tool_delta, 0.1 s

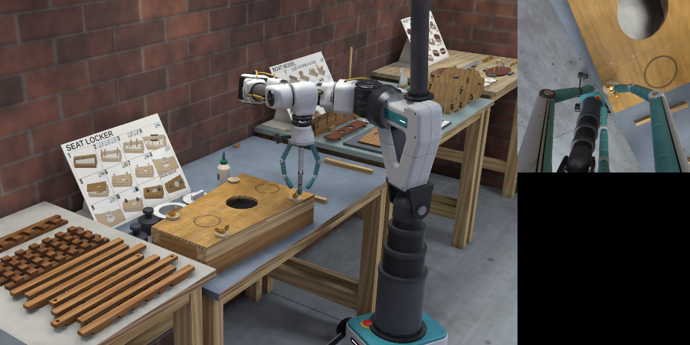R 134 820 1916, 0 100 0, 5 0 100, 46, tips 0 -29 199, 26 15 200, -25 15 199. Base. Camera 971, 0 37 93, 100 -1 0

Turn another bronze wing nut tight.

R475508500500500421499t500500500i500500500m500500500 B500500500
